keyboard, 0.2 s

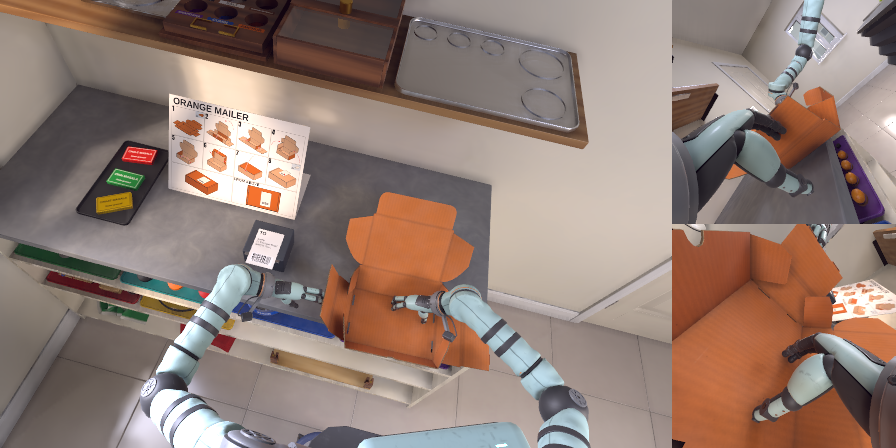R 305 1093 411, -2 100 2, -90 -2 43, 76, tips 13 -5 104, 18 83 106, 4 84 105. L 22 1026 407, 55 84 0, -84 55 2, 70, tips 12 2 104, 18 -80 105, 3 -80 105. Base. Camera 1967, 8 84 54, 100 -9 0

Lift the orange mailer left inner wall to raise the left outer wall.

L> d38 r18 w4 e3 j2
